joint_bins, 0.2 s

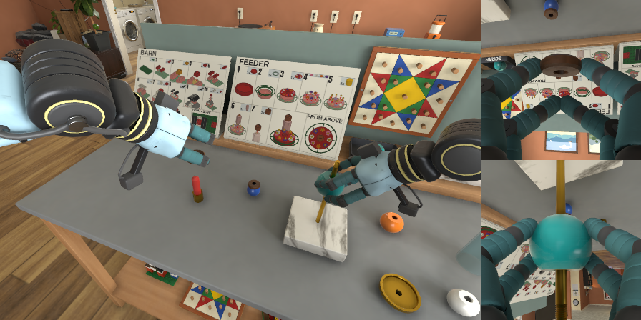R joints 99 99 -87 133 97 -57 -90, 440 -279 168, 55 39 -74, -57 82 0, 39, tips 19 -27 130, 19 28 131, -19 28 131, -19 -28 131. L joints 123 38 -98 114 -88 54 129, 488 -9 268, 51 -49 -71, 69 72 0, 29, tips 19 23 131, 19 -23 131, -19 -6 125, -19 6 125. Torso joints 571. Base. Head -11 38. Camera 137 -19 504, 77 -16 -61, -20 -98 0

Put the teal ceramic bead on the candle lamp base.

118 130 115 130 114 146 127 54 128 128 128 128 128 128 128 128 128 128 128 128 128 128 128 128 128 128 128 33 128 128 128 128 128 128 128 128 128 128 128 128 128 128 128 128 128 128
